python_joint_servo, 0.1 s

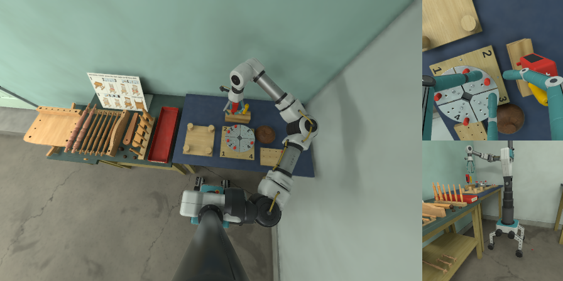R joints 99 30 -79 81 -87 104 -79, 566 -75 1090, 1 0 -100, 67 -74 1, 38, tips 0 -25 199, 22 13 200, -22 13 200. Torso joints 354. Base. Camera 64 1 1853, 36 4 -93, 11 -99 0
arm.servo_j([1.730, 0.521, -1.387, 1.422, -1.513, 1.819, -1.385])
arm.gripper.move(0.038)
arm.move_thumb(0.000, -0.025, 0.199)
arm.move_index(0.022, 0.013, 0.200)
arm.move_middle(-0.022, 0.013, 0.200)
torso.move(0.354)
base.move(0.000, 0.000, 0.000)

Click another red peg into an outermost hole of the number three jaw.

arm.servo_j([1.747, 0.722, -1.361, 1.618, -1.451, 1.866, -1.391])
arm.move_thumb(0.000, -0.026, 0.200)
